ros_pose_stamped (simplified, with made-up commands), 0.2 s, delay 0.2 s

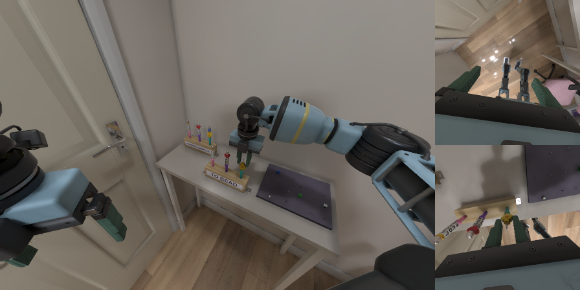R 567 -224 954, 0 0 -100, -68 -74 0, 24. L 329 160 1097, 0 0 -100, 0 -100 0, 110. Base. Camera 193 -22 1339, 78 -20 -60, -25 -97 0
right_pose: {position: {x: 0.5666, y: -0.2245, z: 0.9539}, orientation: {x: -0.932, y: 0.364, z: 0.000, w: 0.000}}
right_gripper: {position: 0.0236}
left_pose: {position: {x: 0.3291, y: 0.1597, z: 1.0972}, orientation: {x: 1.000, y: 0.000, z: 0.000, w: 0.000}}
left_gripper: {position: 0.1100}
base: {forward: 0.0000, left: 0.0000, turn_left: 0.000}

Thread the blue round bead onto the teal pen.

right_pose: {position: {x: 0.5677, y: -0.2344, z: 0.9927}, orientation: {x: -0.932, y: 0.364, z: 0.000, w: 0.000}}
